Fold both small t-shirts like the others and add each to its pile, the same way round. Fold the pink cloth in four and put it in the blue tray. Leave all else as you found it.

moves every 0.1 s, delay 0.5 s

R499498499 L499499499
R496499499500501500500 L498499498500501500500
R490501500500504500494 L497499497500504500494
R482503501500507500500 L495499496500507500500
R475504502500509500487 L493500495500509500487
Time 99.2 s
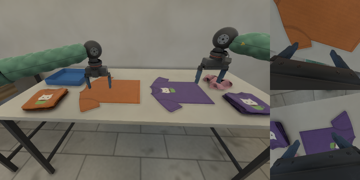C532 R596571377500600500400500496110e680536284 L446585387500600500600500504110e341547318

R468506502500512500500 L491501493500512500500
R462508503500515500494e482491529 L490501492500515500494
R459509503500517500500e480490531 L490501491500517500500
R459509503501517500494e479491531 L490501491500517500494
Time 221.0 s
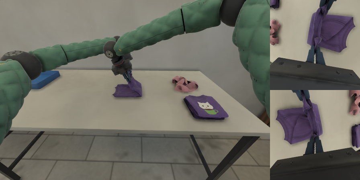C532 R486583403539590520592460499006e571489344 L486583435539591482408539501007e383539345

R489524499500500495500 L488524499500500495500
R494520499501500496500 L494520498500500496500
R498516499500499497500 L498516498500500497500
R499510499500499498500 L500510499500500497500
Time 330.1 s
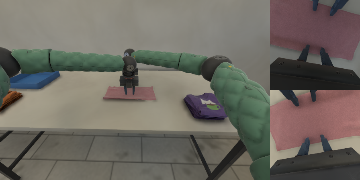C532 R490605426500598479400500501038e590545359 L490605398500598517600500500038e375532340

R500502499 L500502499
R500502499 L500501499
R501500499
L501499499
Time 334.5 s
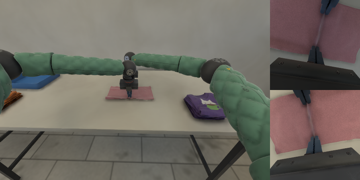C532 R490608426500598479400500501002e590547359 L490608397500598518600500500002e374533340

R500485499 L501485499
R500487499 L500487499
R501490499 L500489499e504496501
R501494499 Le505498502
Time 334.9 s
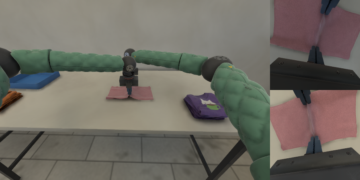C532 R490602426500598479400500501002e590544359 L490602398500598518600500500002e374531339

hold
R500498499
hold
hold
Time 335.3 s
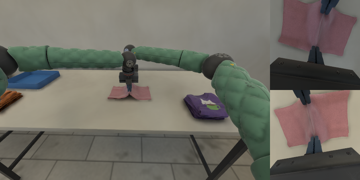C532 R490597426500598479400500501002e590542359 L490597398500598518600500500002e374529339

hold
hold
R501495499e492500502 L501495499
R501491499 L501491499
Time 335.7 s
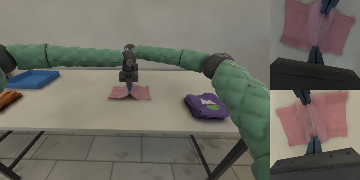C532 R490596426500598479400500501002e590541359 L490596398500598518600500500002e374527338

R500487499 L500487499
R500485499 L500484499
R500481499 L500481499
R501477499 L501478499
R501476499 L501476499
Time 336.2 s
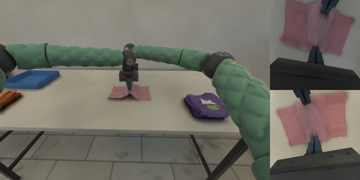C532 R490595426500598479400500501002e590540359 L490595398500598518600500500002e374527338

R501476499 L501475499
R501476499 L500476499e505492500
R501476499 L500476499
R500476499 L501476499
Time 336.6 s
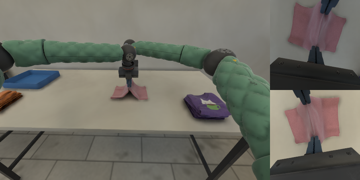C532 R490587426500598479400500501002e589536358 L490587398500598518600500500002e374523337

R500476499 L501476499
R500476499 L501476499
R501477499e490492500 L500476499
R501476499 L501476499
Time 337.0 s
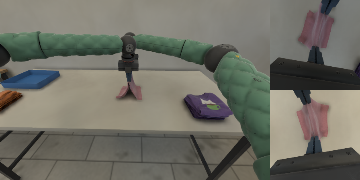C532 R490577426500598479400500501002e589531358 L489577398500598518600500500002e374518336

R500475498 L501476499e506493501
R500476499 L501477499e507492501
R501477499 L500477499
R501480499 L500479499
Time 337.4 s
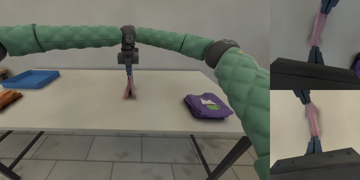C532 R490567426500598479400500501002e587526357 L490567398500598518600500500002e375514334

R501483499e489491499 L501483499
R501487499e489488498 L501487499
R501489499e490491499 L501490498
Re491500502 L501493499
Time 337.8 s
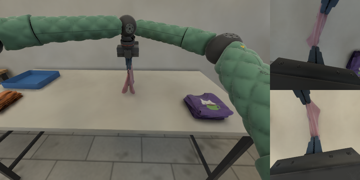C532 R490557426500598479400500501002e585522356 L490557398500598518600500500002e376510333

R500497499 L501497499
hold
hold
hold
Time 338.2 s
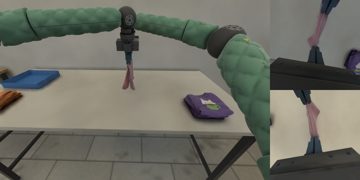C532 R490552426500598479400500501002e584515354 L490551398500598518600500500002e377507332

hold
hold
hold
hold
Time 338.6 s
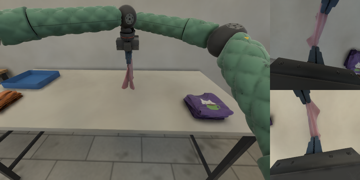C532 R490552427500598479400500501002e584515354 L490551398500598518600500500002e377507332

hold
hold
hold
hold
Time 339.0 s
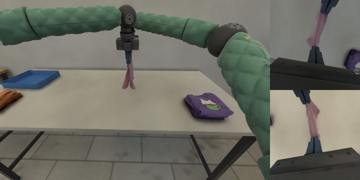C532 R490551426500598479400500501002e584515354 L490551398500598518600500500002e377507332

hold
hold
hold
B500502500
B501506500
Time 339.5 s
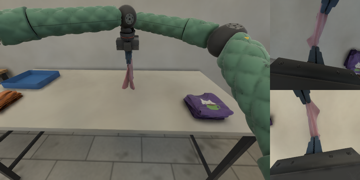C532 R490552426500598479400500501002e584515354 L490551398500598518600500500002e377507332

B502510499
B503515499
B504519500
B504524500
B505528499
B506531499
